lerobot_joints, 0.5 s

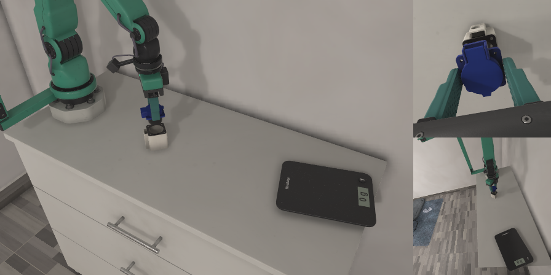R joints 3 6 128 46 -50, 329 -17 119, 0 0 -100, -73 68 0, 50. Camera 877 -633 679, -41 66 -63, 85 52 -1
{"j1.pos": 3.0, "j2.pos": 6.1, "j3.pos": 128.1, "j4.pos": 45.8, "j5.pos": -49.9, "grip.pos": 45}

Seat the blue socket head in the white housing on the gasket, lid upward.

{"j1.pos": 3.1, "j2.pos": 10.7, "j3.pos": 130.0, "j4.pos": 39.3, "j5.pos": -50.0, "grip.pos": 41}
